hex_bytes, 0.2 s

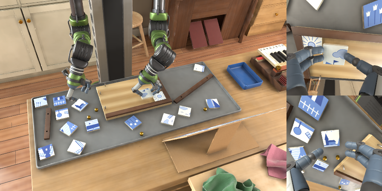R -264 874 791, 1 100 2, 51 -2 86, 50, tips 0 -34 131, 12 33 132, -12 33 132. L 53 873 815, 0 100 0, -94 0 -34, 45, tips 0 31 129, 12 -31 131, -12 -31 131. Base. Camera 1704, 3 73 68, 100 -4 0

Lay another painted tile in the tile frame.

8247EA8018008008009B5800800800800800800800800800800800800800800800C2C800800800800800800800800800800800800
